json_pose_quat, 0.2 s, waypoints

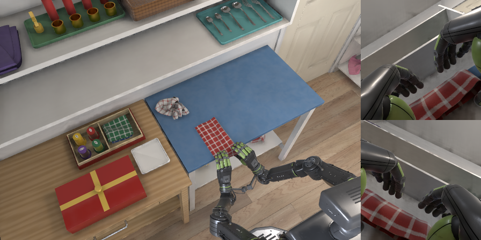R 576 -28 790, 94 34 0, -4 12 99, 69, tips 15 5 125, 21 88 126, 4 89 125, -13 89 122, -27 87 110. L 578 48 786, 97 -23 -1, 2 12 -99, 69, tips 15 -5 124, 21 -89 126, 4 -88 125, -12 -88 122, -28 -90 109. Base. Camera 55 513 2206, 49 -23 -84, -47 -88 -4
{"right": {"position": [0.576, -0.028, 0.790], "rotation": [0.444, 0.370, 0.603, 0.550], "gripper": 0.069, "thumb": [0.015, 0.005, 0.125], "index": [0.021, 0.088, 0.126], "middle": [0.004, 0.089, 0.125], "ring": [-0.013, 0.089, 0.122], "little": [-0.027, 0.087, 0.110]}, "left": {"position": [0.578, 0.048, 0.786], "rotation": [0.469, -0.404, 0.584, -0.525], "gripper": 0.069, "thumb": [0.015, -0.005, 0.124], "index": [0.021, -0.089, 0.126], "middle": [0.004, -0.088, 0.125], "ring": [-0.012, -0.088, 0.122], "little": [-0.028, -0.090, 0.109]}, "base": [0.000, 0.000, 0.000]}

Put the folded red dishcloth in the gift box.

{"right": {"position": [0.574, -0.028, 0.795], "gripper": 0.068, "index": [0.021, 0.088, 0.125], "middle": [0.004, 0.088, 0.125], "ring": [-0.013, 0.088, 0.122], "little": [-0.028, 0.090, 0.109]}, "left": {"position": [0.576, 0.047, 0.792], "little": [-0.028, -0.090, 0.108]}}
